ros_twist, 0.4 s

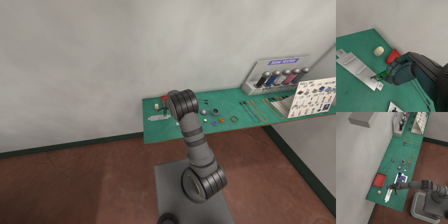R 583 62 878, 4 0 -100, 100 -2 4, 14, tips 13 26 105, 20 52 105, 6 52 105. Base. Camera 15 145 1557, 62 -12 -78, -18 -98 0

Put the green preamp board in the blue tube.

twist: {linear: {x: -0.001, y: 0.000, z: -0.002}, angular: {x: 0.00, y: 0.00, z: 0.00}}
gripper: {position: 0.007}
thumb: {thumb_x: 0.000, thumb_y: 0.012, thumb_z: 0.000}
index: {index_x: -0.001, index_y: -0.009, index_z: -0.001}
middle: {middle_x: 0.000, middle_y: -0.011, middle_z: 0.000}
cmd_vel: {linear: {x: 0.000, y: 0.000}, angular: {z: 0.000}}
